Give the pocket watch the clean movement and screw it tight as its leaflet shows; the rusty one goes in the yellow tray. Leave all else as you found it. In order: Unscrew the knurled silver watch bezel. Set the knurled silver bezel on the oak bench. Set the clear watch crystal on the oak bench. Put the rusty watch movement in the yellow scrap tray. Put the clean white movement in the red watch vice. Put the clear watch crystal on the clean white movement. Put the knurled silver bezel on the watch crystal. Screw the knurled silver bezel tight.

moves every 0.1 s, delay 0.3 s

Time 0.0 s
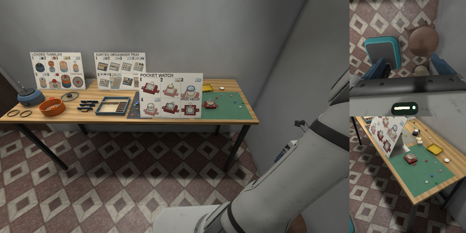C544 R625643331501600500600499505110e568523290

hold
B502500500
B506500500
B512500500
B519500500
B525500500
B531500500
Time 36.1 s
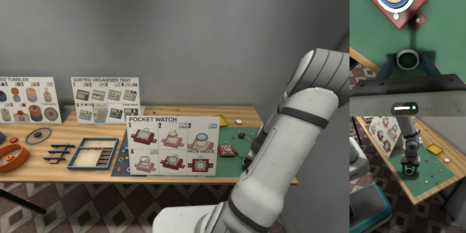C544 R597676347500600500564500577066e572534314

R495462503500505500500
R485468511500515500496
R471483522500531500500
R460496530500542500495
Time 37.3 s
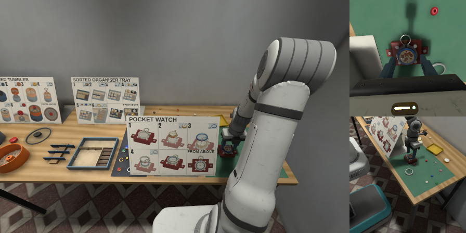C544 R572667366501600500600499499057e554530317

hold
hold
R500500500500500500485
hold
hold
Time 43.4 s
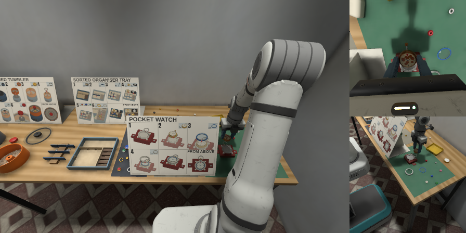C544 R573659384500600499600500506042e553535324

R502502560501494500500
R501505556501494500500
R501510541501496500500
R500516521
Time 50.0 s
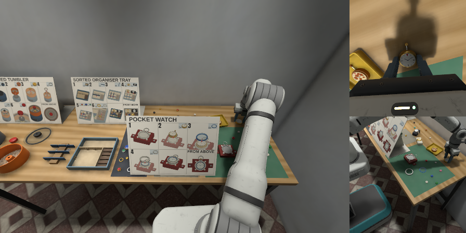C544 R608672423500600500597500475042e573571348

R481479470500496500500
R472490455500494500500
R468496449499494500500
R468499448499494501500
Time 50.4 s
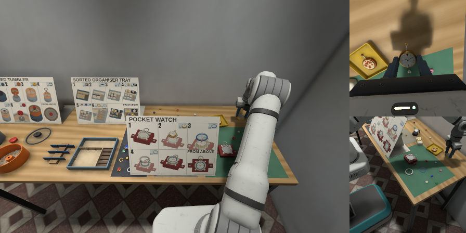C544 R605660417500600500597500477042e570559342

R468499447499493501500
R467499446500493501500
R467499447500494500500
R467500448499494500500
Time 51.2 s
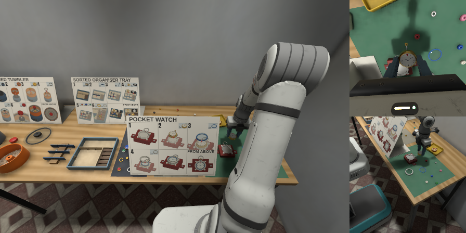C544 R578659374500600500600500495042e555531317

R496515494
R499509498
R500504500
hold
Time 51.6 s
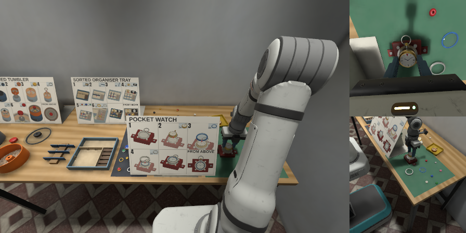C544 R572665365500600499600500499042e554530316

hold
hold
R501502500
R501504501
R500505501
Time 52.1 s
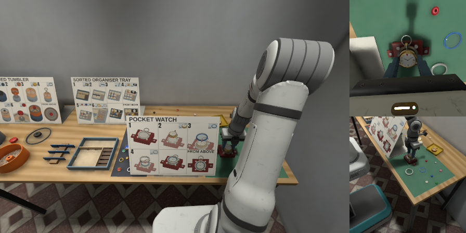C544 R572666366500600500600500499042e554530317

R500505500
R500505499
R500505500
hold
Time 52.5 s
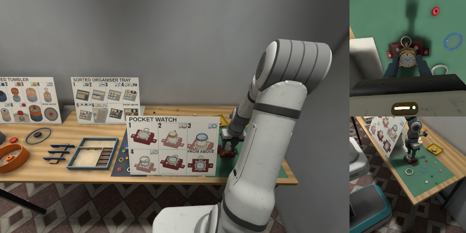C544 R572668366500600499600500499042e555531318

hold
R500500500
hold
hold
hold
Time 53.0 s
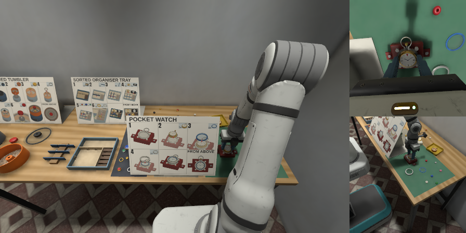C544 R572669366500600500600500499042e555532319

hold
hold
R500500500501500500511
hold
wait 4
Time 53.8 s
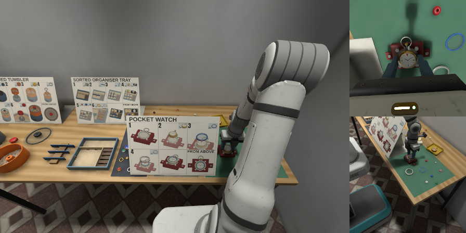C544 R572669366500600500600500499053e555532319

R501495500
R501484500
R511479501
R530483505
R548491509499500500504
R558496511
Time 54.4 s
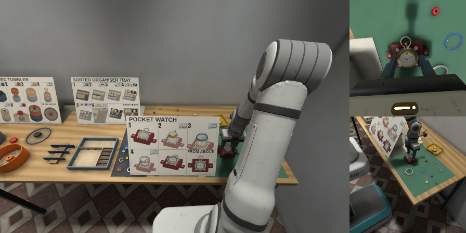C544 R573665366500600501600500499053e554529315

R556502510
R547510508
R531517505
R515520503
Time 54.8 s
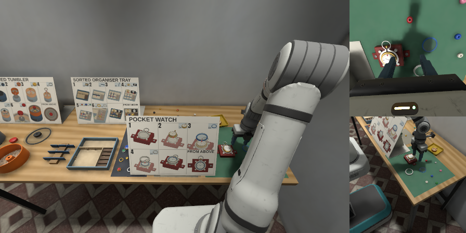C544 R593661369500600500600500499057e565533316

R504517501
R500510500
hold
hold
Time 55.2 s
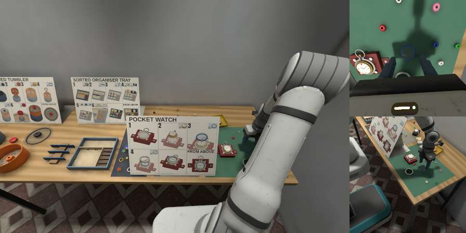C544 R604668371500600499600500499057e571539321

hold
R500508500
R500516500
R500519500
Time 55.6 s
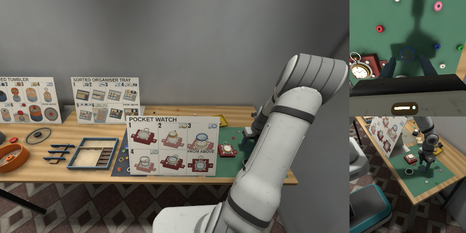C544 R604670371500600500600500499057e572539321

R500515500
R500508499501500500500
hold
hold
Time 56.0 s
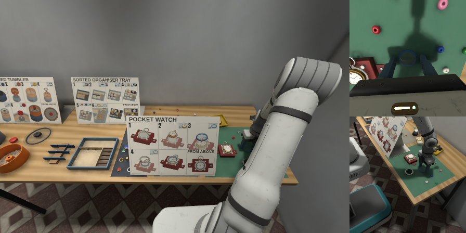C544 R604676371500600499600500499057e574543325

hold
R500500500500500500486
hold
hold
hold
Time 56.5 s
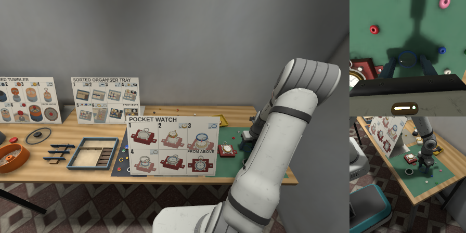C544 R604677371500600500600500499057e574543325

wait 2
R500494500500500500496
R500483500
R499472500
R499463500
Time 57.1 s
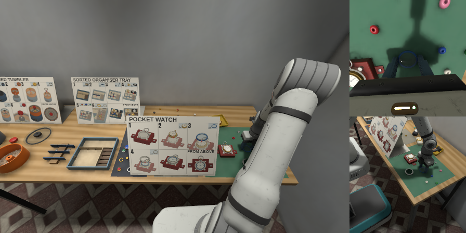C544 R604677371500600500600500499046e574543324

R486467497
R465479494
R446491490
R439497489
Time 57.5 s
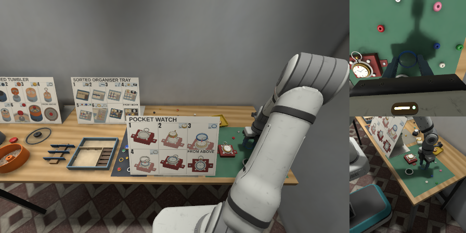C544 R603664371500600501600500499046e568535318

R445502490
R458508492
R474512495499500501500
R489513498
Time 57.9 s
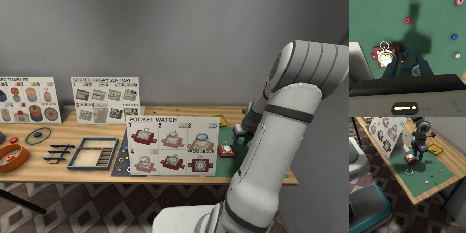C544 R582661367501600501600499499046e556529314

R497510500
hold
hold
hold
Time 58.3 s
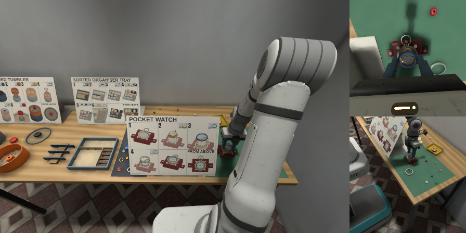C544 R572666366500600500600500499046e554530317

R500501500
R500503500
R500504500
R500504500
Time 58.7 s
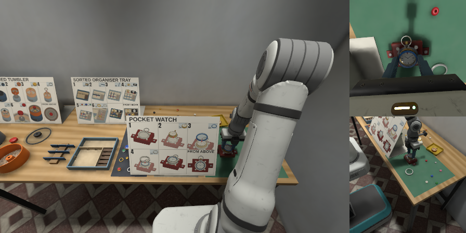C544 R572666366500600500600500499046e554530317

R500503500
R500502500
hold
hold
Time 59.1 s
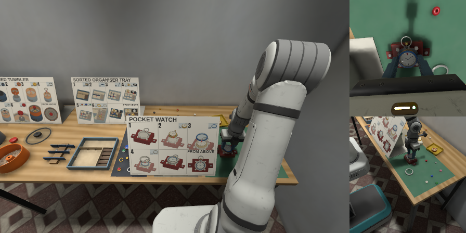C544 R572668366500600500600500499046e555531318

R500500500500500500510
hold
hold
hold
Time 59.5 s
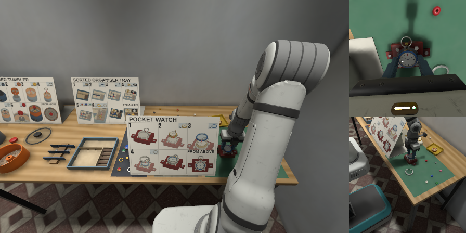C544 R572668366500600500600500499046e555531318

R500497500
R501488499500499500500
R503480498501495500503
R513482490501482500500
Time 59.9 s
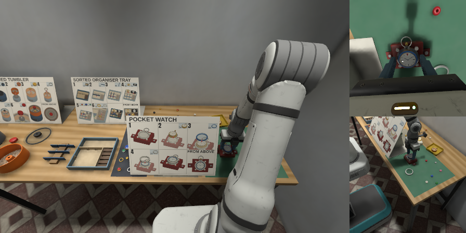C544 R572668366500600500600500499056e555531318

R524489482500467500503
R531496477500459500500
R532499476500456500504
R531500476500456500500
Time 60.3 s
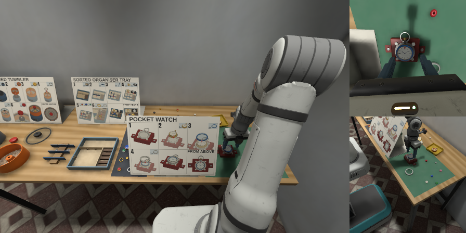C544 R577661362500600501597500524062e555527311

R531501477500456500500
R528506479500461500500
R522513483500469499500
R513519491500482499500
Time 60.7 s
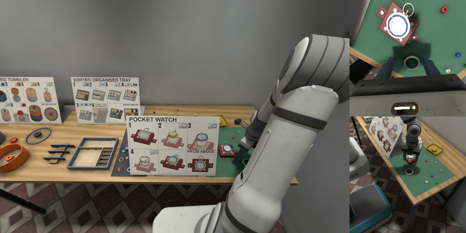C544 R591661352499600501565500576066e562527306

R504520497
R500513499499499500500
hold
R500500500500500500500
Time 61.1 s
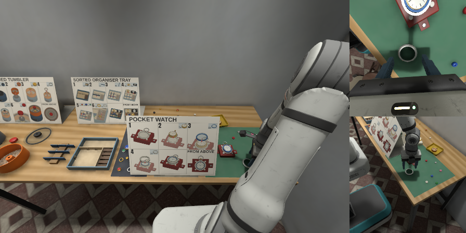C544 R597668347500600501540500592066e568530309

hold
hold
R500507500
R500514499
R501517499
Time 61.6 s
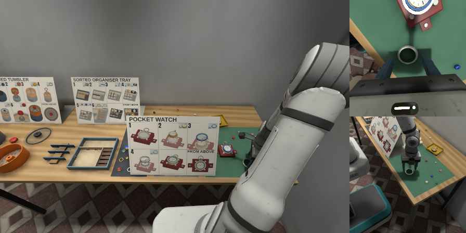C544 R597669347500600500539500592066e568530310

R501513500
R500507500
hold
hold
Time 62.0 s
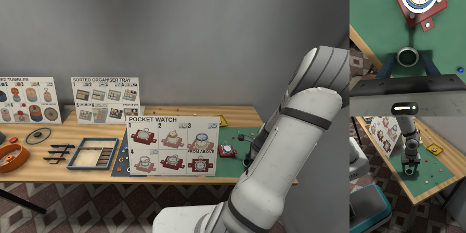C544 R597675347500600500540500592066e571534313

hold
R500500500500500500480
hold
hold
hold
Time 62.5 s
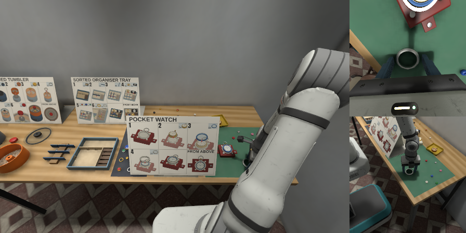C544 R597676347500600500540500592066e572534314

hold
hold
R500493500
R500482500
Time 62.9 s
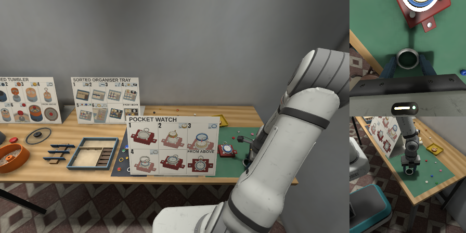C544 R597676347500600500540500592054e572534314

R500471500
R499463500500499500500
R492466506500489500500
R480479515500472500500
R471492522500460500500
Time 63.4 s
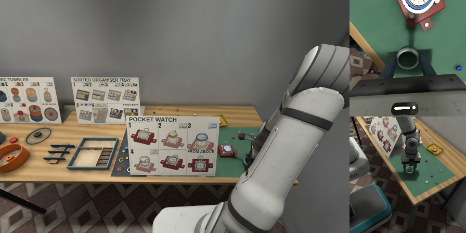C544 R597667347500600500539500592054e566528307

R467498524500456500500
R467500524500455501500
R467500524500454501500
R470502522500459501500
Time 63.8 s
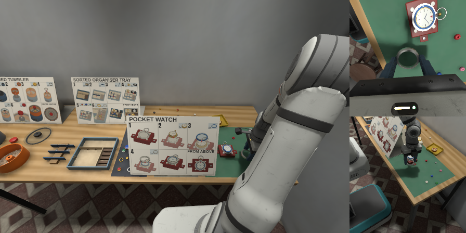C544 R588660354501600500499500600054e559526307

R476505518501467501500
R485509512501478501500
R493511505
R498509501500498500500
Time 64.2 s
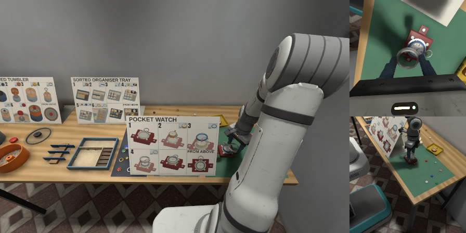C544 R575660363500600499441501581054e554527312

R500504499
hold
hold
R500500500
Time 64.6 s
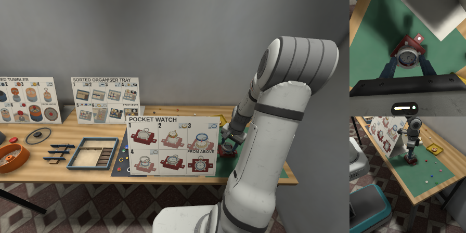C544 R572664366500600500430500572054e554529315

R500502500
R500504500
R500505500
R500504500
R500504500
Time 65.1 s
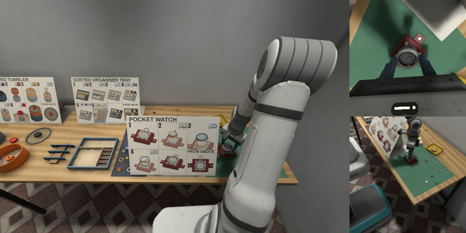C544 R572665366500600500431500572054e554530316

R500504499
R500505499
R500504500
R500503500
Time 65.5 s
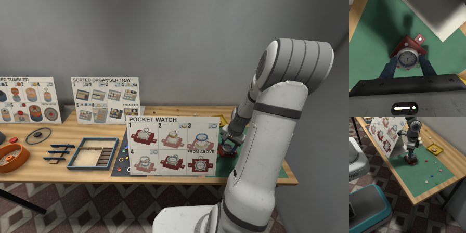C544 R572667366500600500431500572054e554531317

R500501500
hold
hold
R500501500500512500500
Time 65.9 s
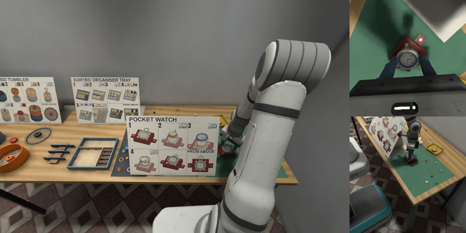C544 R572668366500600500431500572054e555531318

R500501500500525500500
R500501500500539500500
R500501500500548499500
R500501500500553499500
R500501500500554500500
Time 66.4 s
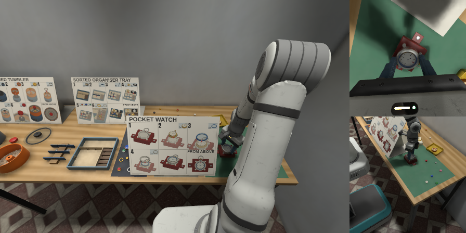C544 R572668366500600500456500590054e555531318

R500501500500555500500
R500501500500555500500
R500501500500554500500
R500501499500554500500
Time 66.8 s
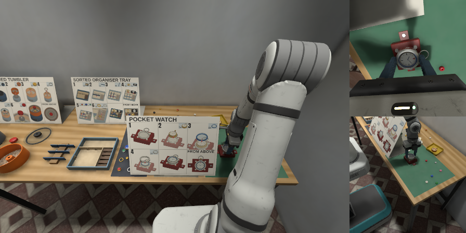C544 R572668366500600500531500595054e555531318

R500501499499555500500
R500501499499555500500
R500501499499554499500
R500501499500553500500
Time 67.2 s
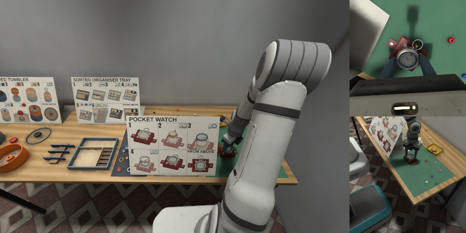C544 R572668366500600501589500546054e555531318

R500501499500545500500
R500501499500534500500
R500501499499519500500
hold
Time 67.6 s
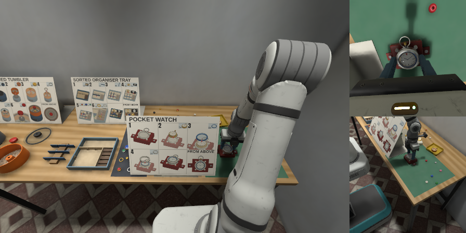C544 R572668366500600501597500476054e555531318

hold
hold
R500501499500501500510
hold
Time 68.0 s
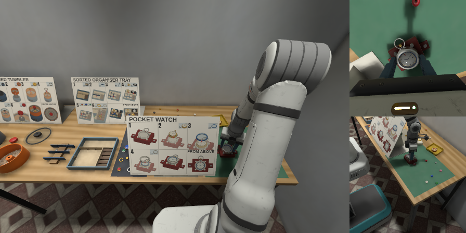C544 R572668366500600501592500460054e555531318

hold
hold
hold
R500499500
R500499500500493500500
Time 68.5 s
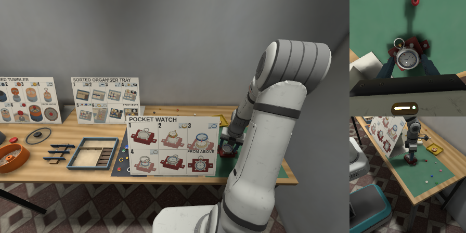C544 R572668365500600501592500460064e555531318

R500499500500482500500
R500500500500470500500
R500500500500458500500
R500500500500451500500
R500500500500448500500
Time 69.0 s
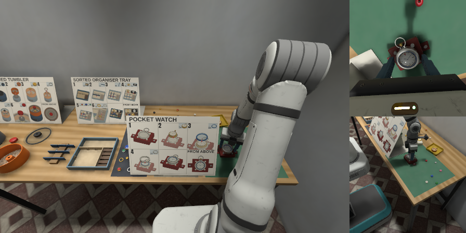C544 R572668365500600500597500476064e555531318

R500500500500448500500
R500500500500448500500
R500500500500448500500
R500500500500448500500
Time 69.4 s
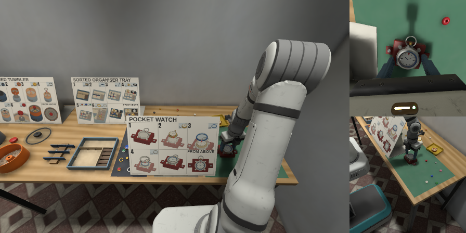C544 R572668365500600500590500544064e555531318

R500500500500448501500
R500499500500448501500
R500499500500448500500
R500500500501448500500
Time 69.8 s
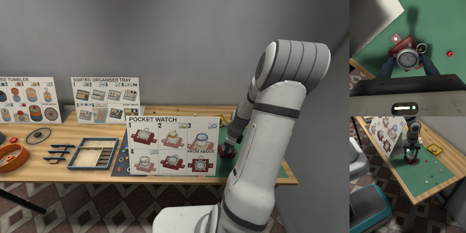C544 R572668366500600500536500593064e555531318

R500500500500453500500
R500500500500462500500
R500500500500475500500
R500500499500488500500
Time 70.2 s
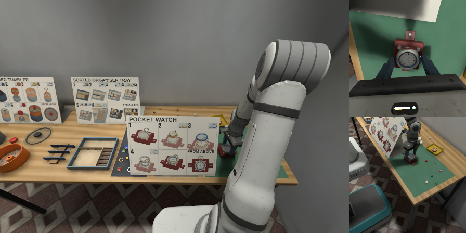C544 R572668366500600500463500593064e555531318

hold
hold
R500500500500500500482
hold
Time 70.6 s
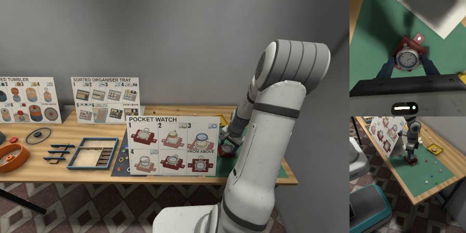C544 R572668365500600500437500577064e555531318

hold
hold
hold
hold
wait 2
